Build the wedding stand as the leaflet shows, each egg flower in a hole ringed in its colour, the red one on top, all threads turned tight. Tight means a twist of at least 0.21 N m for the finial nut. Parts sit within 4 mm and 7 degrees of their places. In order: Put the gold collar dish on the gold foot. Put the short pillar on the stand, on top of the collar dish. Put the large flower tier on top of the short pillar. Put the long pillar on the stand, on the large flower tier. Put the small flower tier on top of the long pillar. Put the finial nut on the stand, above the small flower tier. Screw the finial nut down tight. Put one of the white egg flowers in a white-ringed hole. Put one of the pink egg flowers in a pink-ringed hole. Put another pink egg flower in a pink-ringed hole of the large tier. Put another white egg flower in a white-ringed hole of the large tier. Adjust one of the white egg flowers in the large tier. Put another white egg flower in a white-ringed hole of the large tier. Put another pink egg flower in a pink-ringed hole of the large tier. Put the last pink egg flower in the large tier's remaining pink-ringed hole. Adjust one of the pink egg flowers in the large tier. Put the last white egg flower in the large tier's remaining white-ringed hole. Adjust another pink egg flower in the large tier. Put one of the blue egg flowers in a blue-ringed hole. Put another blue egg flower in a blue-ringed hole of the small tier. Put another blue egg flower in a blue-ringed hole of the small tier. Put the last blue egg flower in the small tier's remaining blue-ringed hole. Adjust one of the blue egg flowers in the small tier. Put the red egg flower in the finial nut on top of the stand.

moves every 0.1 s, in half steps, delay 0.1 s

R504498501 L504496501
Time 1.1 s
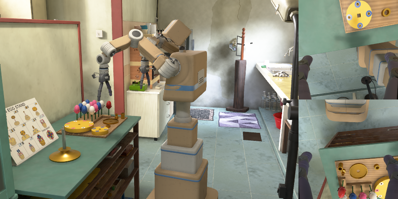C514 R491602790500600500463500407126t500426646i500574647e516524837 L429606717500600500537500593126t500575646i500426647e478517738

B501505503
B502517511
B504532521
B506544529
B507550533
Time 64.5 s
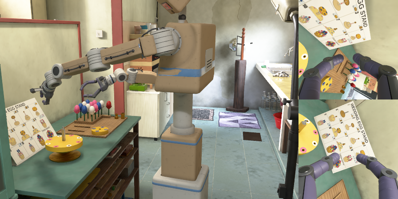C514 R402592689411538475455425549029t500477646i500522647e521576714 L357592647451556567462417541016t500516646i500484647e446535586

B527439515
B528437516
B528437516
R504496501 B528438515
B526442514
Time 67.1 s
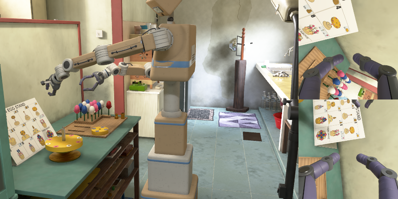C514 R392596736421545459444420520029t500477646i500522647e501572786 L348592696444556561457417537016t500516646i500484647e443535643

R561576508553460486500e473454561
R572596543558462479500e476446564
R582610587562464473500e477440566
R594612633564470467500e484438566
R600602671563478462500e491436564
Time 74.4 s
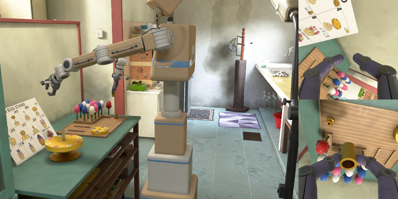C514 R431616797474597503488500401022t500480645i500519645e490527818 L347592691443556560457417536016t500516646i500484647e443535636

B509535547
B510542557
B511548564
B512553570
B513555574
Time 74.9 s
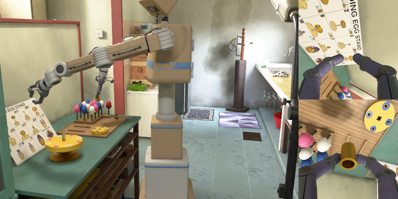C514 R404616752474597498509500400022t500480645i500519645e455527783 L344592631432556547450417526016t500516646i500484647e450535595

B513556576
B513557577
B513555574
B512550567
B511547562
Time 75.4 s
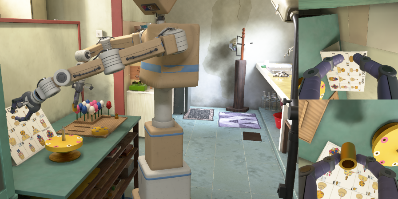C514 R383616686476597491536500407022t500480645i500519645e424527730 L359592552421556526445417511016t500516646i500484647e470535548

B510540553
B508532543
B506523532
B504514519
hold
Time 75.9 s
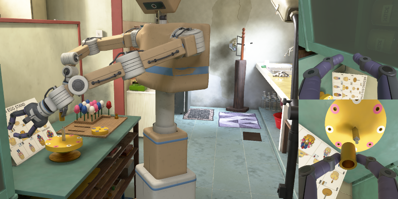C514 R380615644478597487551501414022t500480645i500519645e414527700 L378592508418556513444417502016t500516646i500484647e486535526

hold
hold
hold
hold
hold
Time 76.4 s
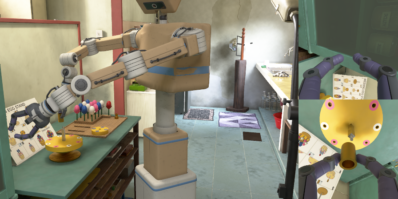C514 R380616644478597487552500414022t500480645i500519645e414527699 L378592508418556512444417502016t500516646i500484647e486535526

hold
hold
R508504501
R513512500498500499500
R515514499
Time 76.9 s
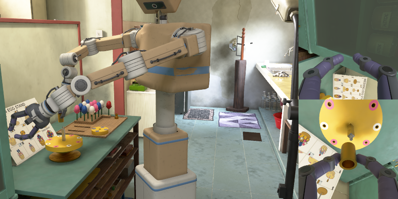C514 R380617644478597487551500414022t500480645i500519645e414528700 L378592508418556512444417502016t500516646i500484647e486535526

R513516500497500501500
R508526501
R504536501
R504536501
R504526501
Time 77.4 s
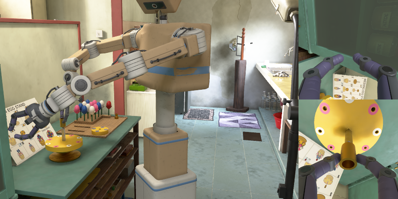C514 R382625644478596485551499414022t500480645i500519645e415533699 L378592508418556512444417502016t500516646i500484647e486535526

R504512501
hold
hold
hold
R503522499
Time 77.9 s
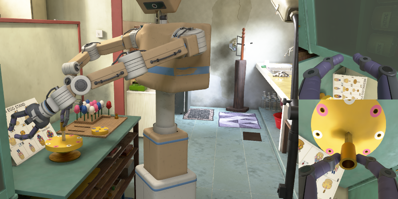C514 R382628644478596485551499414022t500480645i500519645e415534699 L378592508418556512444417502016t500516646i500484647e486535526

R503548499
R503556499502500501500
R503550499
R504538499
R504522501
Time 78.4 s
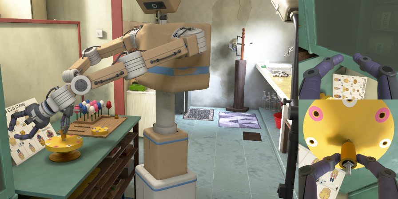C514 R382641643478597486551500414022t500480645i500519645e417542694 L378592508418556512444417502016t500516646i500484647e486535526

R504508501
hold
hold
hold
Rt500524489i500465481 L514502515506498500500e503506497
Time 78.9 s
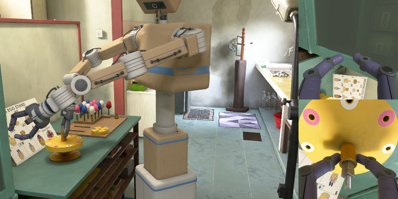C514 R382643643478596486551500414022t500480645i500519645e418543694 L378592508418556512444417502016t500516646i500484647e486535526

Rt500508497i500487496 L519506530511498499500e515510482
Rt500499500i500501500 L524506536511498499500e525516470
R502494501t500497500i500503500 L528510548517498499500e532524469
Rt500496500i500504500 L536524575530496500500e542540470
R502484501t500482500i500518500 L543534597538494500500
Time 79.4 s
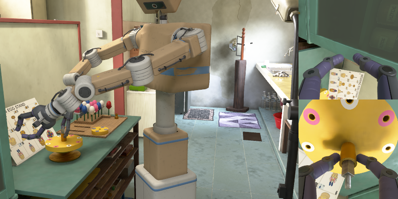C514 R382643643478596486551500414029t500477645i500522646e418543694 L383597520418554518443419487016t500516646i500484647e495541517

R504462501500504500500t500471500i500529500 L546534607542494502500
R514458515500514500500t500464501i500537501 L544528608544494500500
R532476543499528497500t500464500i500538500e500486536 L537516601546492501500
R551496568499540497500t500475500 L534502594548490502500
R565510588501546498500t500488500 L527484581550486502500
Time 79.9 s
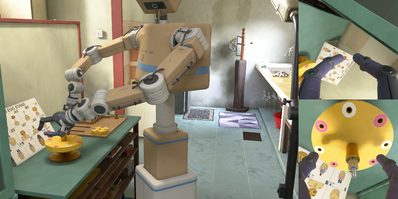C514 R388637652476597490534499406125t500428646i500570647e418540704 L393603548416543532446432450016t500516646i500484647e507557517

R571516596501548498500t500497500 L522470567550482502500
R570518598499550497500i500501500 L517462555549482504500
R569518602499552497500 L516456541549480504500
R561518605499554496500 L514450522547476503500
R553520611501554496500e533492560 L514444503547474503500
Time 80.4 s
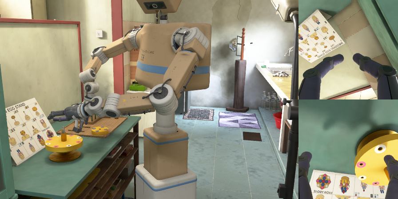C514 R405642680476597501486498401126t500425646i500574647e427542724 L397592561409526531461462416016t500516646i500484647e515567521

R543520610501552498500e532486555 L514442484545472505500
R535520615501554498500 L513440467545470505500
R526520617499554497500 L517442457545470505500
R516520620499552497500 L524442441543468504500
R507518616501550498500 L533446422539464505500
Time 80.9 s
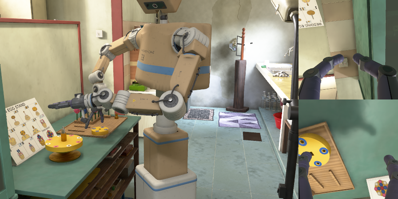C514 R413649712482598512440499420126t500425646i500574647e437538739 L401577551402514512488501401016t500516646i500484647e524573523

R501518610501546498500 L542450409536462506500
R499516597501540498500 L548454402536462506500
R499510578501532498500 L554458404534464505500
R499506552500524500500 L561464407530466506500
R500502532500514500500 L571470410523468506500
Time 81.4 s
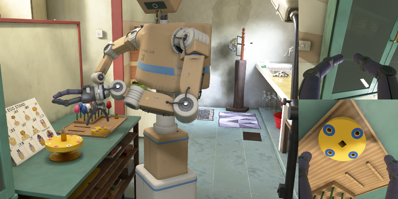C514 R413653736489598517416500446126t500425646i500574647e441536744 L415565525402511483520533408016t500516646i500484647e537575521

R502498513500506500500 L578474414520468505500
L582476414520466505500
L581478418520468505500
L571480427516472503500
L554484447512478502500
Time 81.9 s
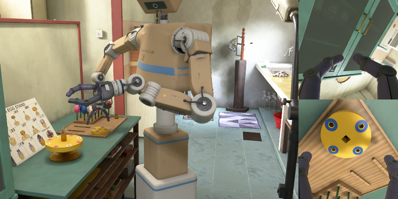C514 R413653737489598518414500448126t500425646i500574647e441536744 L435559503410513458542550424016t500516646i500484647e551573518

L532490467506486502500
L516496484502494501500
L506498496
hold
hold
hold
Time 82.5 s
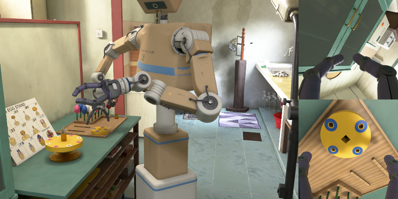C514 R413653737489598518415500448126t500425646i500574647e441536744 L439558499412514454546552428016t500516646i500484647e553573518

L503498499
L504500495
hold
hold
R513518494 L503498499
R521540488
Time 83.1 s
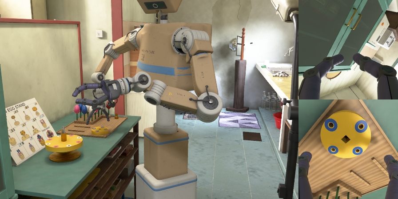C514 R413655737489598518415500448126t500425646i500574647e441537743 L440558498412514454546552428016t500516646i500484647e554572517

R518544491
R510542495
R507538498
R505532498e493526478
R503516499
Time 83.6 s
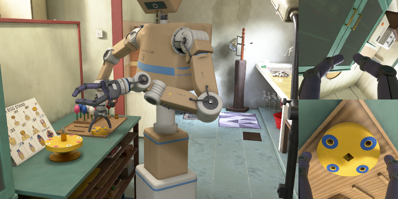C514 R416667736490598518415500448126t500425646i500574647e440546738 L439558498412514454546552428016t500516646i500484647e554572517

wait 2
Rt500506500i500494500
Rt500512500i500488500
Rt500511500i500488500
Rt500509499i500489499
Rt500507500i500499500
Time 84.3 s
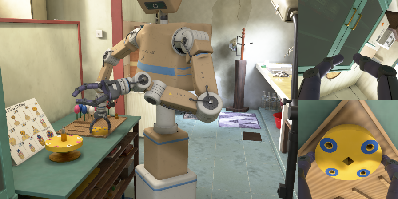C514 R416667735489598518415500448109t500437646i500562646e440547737 L439558498412514454546552428016t500516646i500484647e554573517

Rt500502502i500490502
Rt500516504i500466502
Rt500531502i500444495
R504494501t500538500i500442492
R504472501500496500500t500541498i500442489
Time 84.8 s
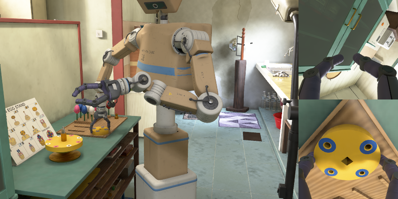C514 R416667735489598518415500448105t500437647i500558648e440546737 L439558498412514454546552428016t500516646i500484647e554573517

R501444498500488500500
R498418489499474502500
R494402475500460500500
R481406443500452500500
R469420411500448500500
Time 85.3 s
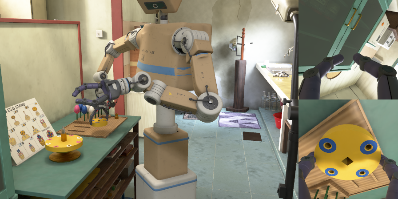C514 R414647729485598514432500427105t500438647i500559647e442532746 L440558499413513453546552428016t500516646i500484647e554573517

R462428394500446500500
R460432389500446500500
R459436391500448500500
R460440387500448500500e449500451
R460448387501448498500
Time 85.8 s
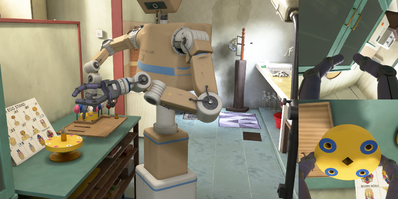C514 R403630700479598504476499403105t500438647i500559647e434530739 L439558498413514453546552428016t500516646i500484647e553573517

R459454385500448500500
R456462380500448500500
R456470380500448500500
R457478378500448500500
R457484378500450500500
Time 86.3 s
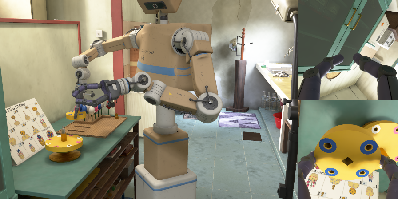C514 R390621667481598494525500403105t500438647i500559647e420532718 L439559498413514453546552428016t500516646i500484647e554573517

R461486390499454502500
R466488402499458502500
R475492430499470502500
R486494455499482502500
R493494477499490502500
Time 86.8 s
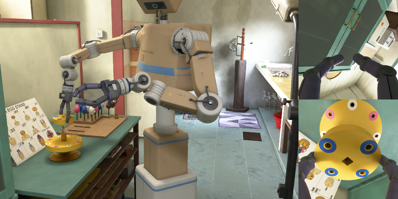C514 R382619644483598489555500417105t500438647i500559647e415532698 L440559498413514454546552428016t500516646i500484647e554573517

hold
hold
hold
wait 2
R503498503
hold
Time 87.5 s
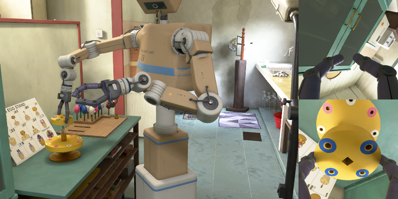C514 R382619643483598488556500417105t500438647i500559647e415532697 L440559498412514454546552428016t500516646i500484647e554573517

hold
hold
R502510501
R504524501497500501500
R504534501
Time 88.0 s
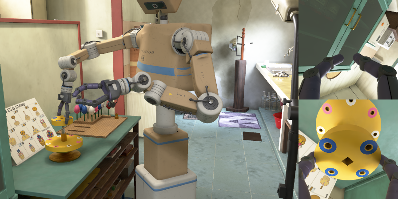C514 R382622643483598488556500417105t500438647i500559647e415534697 L440559498412514454546552428016t500516646i500484647e554573517

R503540503
R502534501
R502526501
R504512501
hold
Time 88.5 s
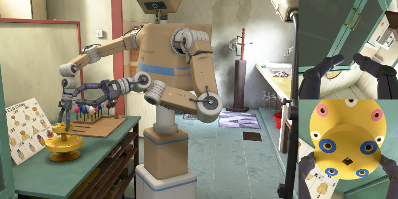C514 R382631643483598487556499417105t500438647i500559647e416538696 L440559498412514454546552428016t500516646i500484647e554573517

hold
hold
R502504501502496501500e499498489
R502512501502492501500e500500487
R500514500
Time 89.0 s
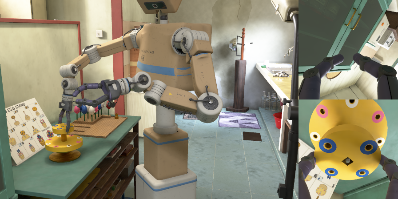C514 R382633643483598487559500419105t500438647i500559647e416538695 L440558498412514454546552428016t500516646i500484647e554572517

R501514503
R501508503
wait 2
R502498501t500520502i500469500
R502496501t500499500i500500501
Rt500498500i500502500
R503490503t500496500i500504500
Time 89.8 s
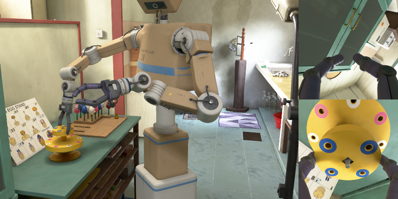C514 R382635643483598487559500419108t500436647i500561647e416539694 L440559498412514454546552428016t500516646i500484647e554572517

R507470504t500491499i500509500
R512448508i500510499
R519444513t500496499i500505499
R520454515
R513474511t500501500
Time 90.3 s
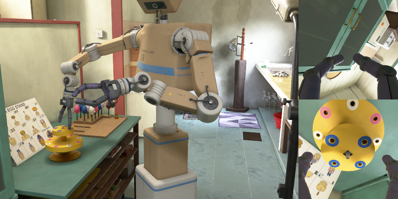C514 R384625645482598487559500419126t500428646i500571647e416534700 L440558498412514454546552428016t500516646i500484647e554572517

hold
hold
hold
R509496524499508497500t500506500i500494500
R515496549499520497500t500513500i500488500
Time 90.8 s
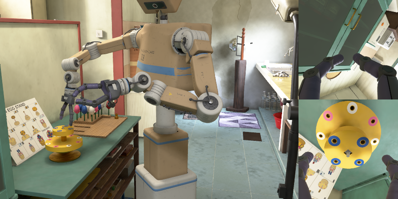C514 R385623646483598487559500419125t500429646i500570646e416533703 L439559498412514454546552428016t500516646i500484647e554572517

R521498581499532496500i500488500
R527502606498542493500t500509500i500488500
R530506622499548491500t500505500i500488500
R531508625499550491500t500504500i500488500e537488582
R531512627499552491500t500505500i500488500e541484577
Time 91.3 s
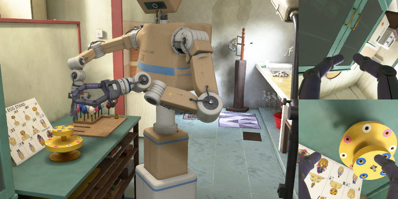C514 R391624672484598492526497404091t500444646i500551647e424532725 L440558498412513454546552428016t500516646i500484647e554572517

R533518627499554491500t500507500i500488500
R534522630499554489500t500508500i500488500
R531526625499552491500t500509500i500488500
R531530625501554492500t500509500i500495500
R533534627501554492500t500508500i500495500
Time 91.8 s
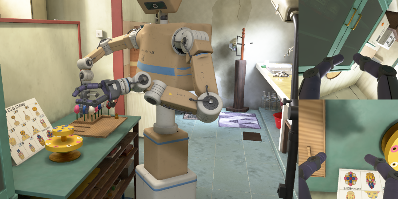C514 R400631707490600498475496403062t500455646i500534647e437529742 L440558498412514454546552428016t500516646i500484647e554573517

R531538620499552491500t500510500i500496500
R531542620499552491500t500502500i500495499
R528542611500548494500t500513497i500478494
R524538597500542494500t500505500i500499500
R519528568499530496500i500504501
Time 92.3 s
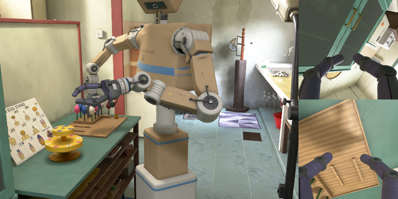C514 R407643740498600500433499426036t500468645i500521644e443530747 L439558499412514454546552428016t500516646i500484647e554573517

R513516542501520498500
R507506522
Rt500501500
hold
hold
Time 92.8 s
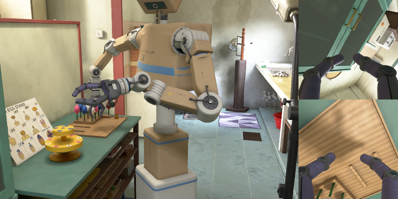C514 R409646748500600500424500435043t500470646i500530646e443531746 L439558498412514454546552428016t500516646i500484647e554573517

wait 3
R501496496
hold
R503496497
hold
hold
B499498499
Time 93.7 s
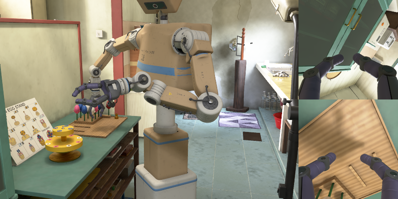C514 R409646747500600500424500435043t500470646i500530646e443531746 L439558498412514454546552428016t500516646i500484647e553573517

B496493497
B491485493
B486476489
B482469486
B478463483
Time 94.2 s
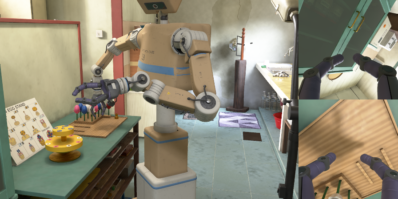C514 R413646759500600500423500436043t500470646i500530646e448531760 L437559509411514456544552427016t500516646i500484647e551573527

B476460481
B475458480
B474455479
B475457480
B476460482
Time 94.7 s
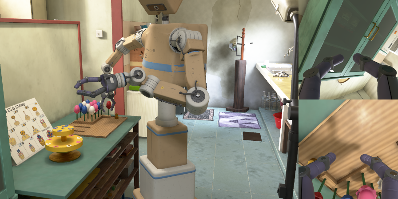C514 R425646793500600500418500442043t500470646i500530646e460531792 L431558542408514462539552424016t500516646i500484647e546573552

B478464484
B482470486
B487478489
B491485493
R501496496 B496493497
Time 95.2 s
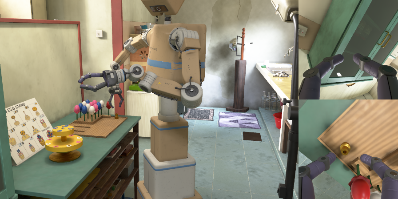C514 R436646817500600500415500447043t500470646i500530646e470531811 L429558566407514467535552422016t500516646i500484647e544572567

hold
hold
hold
hold
hold
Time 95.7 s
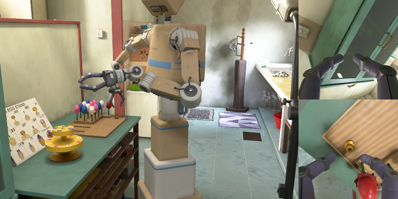C514 R437646818500600500415500447043t500470646i500530646e470531812 L429559567406514468535552422016t500516646i500484647e544573568

hold
hold
hold
R500518500500492500500
R497542503500482500500
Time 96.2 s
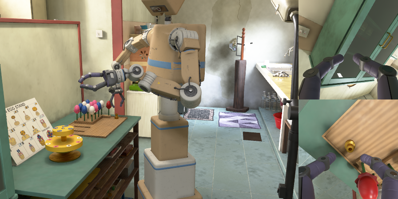C514 R437647818500600500416500446043t500470646i500530646e469533811 L429558567406514468535552422016t500516646i500484647e544573568

R492558504500476500500
R491564501501474503500
R496558501501482503500
R500544500502492501500
R503536499
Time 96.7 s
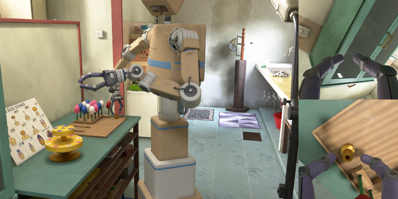C514 R435663819500600500427500432043t500470646i500530646e464548801 L428558567406514468535552422016t500516646i500484647e544573568

R503530499
R503518499
hold
hold
R503496499499500502500
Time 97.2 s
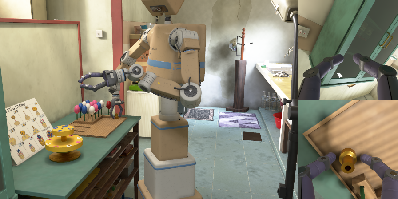C514 R435669819500600500427500431043t500470646i500530646e463554797 L429558567406514468535552422016t500516646i500484647e544573568

hold
hold
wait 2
R502496501
R503496503
hold
